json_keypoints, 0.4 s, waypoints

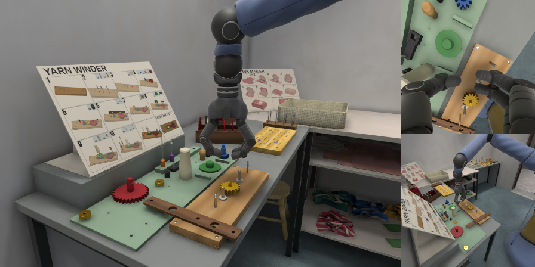R 536 -714 81, -2 0 -100, -97 -26 2, 26, tips 0 -25 159, 15 23 160, -15 23 160. Base. Camera 320 -13 373, 38 -88 -29, -92 -39 0
{"arm": {"points": [538.5, -714.5, 200.5, 558.3, -708.0, 80.1, 514.0, -719.9, 81.0], "thumb": [0.0, -25.1, 159.1], "index": [15.2, 23.3, 160.0], "middle": [-15.2, 23.3, 160.0]}, "base": [0.0, 0.0, 0.000]}

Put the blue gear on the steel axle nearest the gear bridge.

{"arm": {"points": [582.0, -816.7, 205.2, 597.5, -819.3, 84.7, 559.3, -811.9, 85.9], "thumb": [0.0, -21.8, 157.4], "index": [15.2, 20.6, 159.1], "middle": [-15.2, 20.6, 159.1]}, "base": [-0.1, 0.1, 0.000]}
